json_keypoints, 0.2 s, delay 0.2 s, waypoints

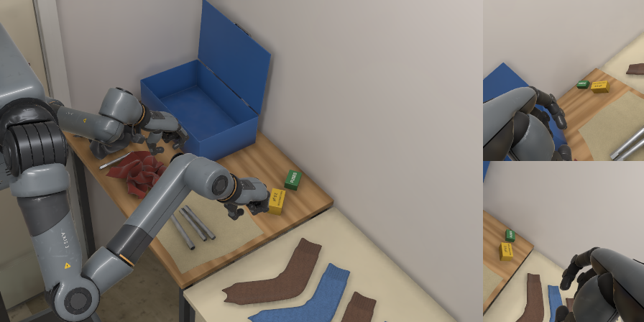R 483 -348 1094, 9 -1 -100, 100 -1 9, 10, tips 17 28 107, 26 65 109, 6 43 75, -13 40 67. L 437 -42 1055, 8 -1 -100, -100 -1 -8, 10, tips 17 -28 108, 26 -65 109, 6 -44 75, -13 -40 67. Base. Camera -135 -1134 2242, 43 57 -70, 84 -54 7
{"right": {"points": [472.1, -347.1, 1213.6, 467.8, -348.0, 1092.7, 497.8, -348.4, 1095.4], "thumb": [17.3, 27.8, 107.5], "index": [25.6, 65.2, 108.8], "middle": [5.6, 43.4, 74.6], "ring": [-13.1, 40.4, 66.5]}, "left": {"points": [428.1, -40.7, 1175.1, 422.2, -41.8, 1054.3, 452.3, -41.6, 1056.6], "thumb": [17.0, -27.8, 108.0], "index": [25.6, -64.8, 108.9], "middle": [5.6, -44.0, 75.1], "ring": [-13.1, -40.5, 66.5]}, "base": [0.0, 0.0, 0.000]}

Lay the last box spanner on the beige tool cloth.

{"right": {"points": [471.9, -346.7, 1214.0, 467.6, -347.7, 1093.1, 497.7, -348.1, 1095.9], "thumb": [17.2, 27.4, 107.2], "index": [25.8, 65.2, 108.9], "middle": [5.6, 43.5, 74.7], "ring": [-13.3, 41.0, 66.2]}, "left": {"points": [426.3, -16.5, 1155.1, 420.6, -18.5, 1034.3, 450.1, -14.0, 1036.6], "thumb": [16.9, -28.0, 108.0], "index": [25.9, -65.8, 108.9], "middle": [5.6, -44.1, 74.8], "ring": [-13.2, -40.4, 66.1]}, "base": [-0.9, 0.0, 0.001]}
